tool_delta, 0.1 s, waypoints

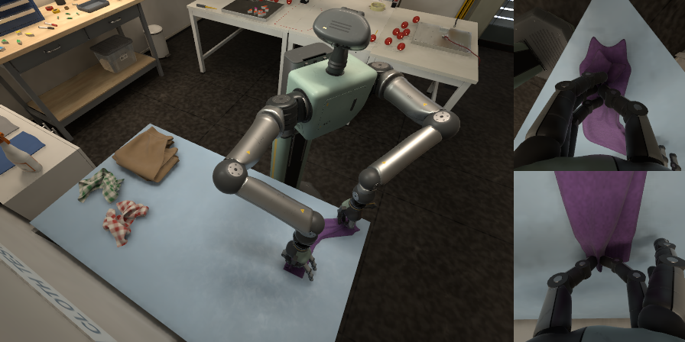R 146 986 287, -8 99 -14, 89 1 -46, 1, tips 0 -11 145, 23 84 142, 0 7 146, -23 84 142. L 391 985 466, 0 100 0, 9 0 -100, 0, tips 0 7 144, 23 2 144, 0 -10 148, -23 1 145. Base. Camera 1824, 0 80 60, 100 0 0

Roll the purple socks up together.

R498506504500500500499t500504498i500500500m500495498r500500500 L503505505501500500501t500490495i500500500m500510496r500501499 B500500500
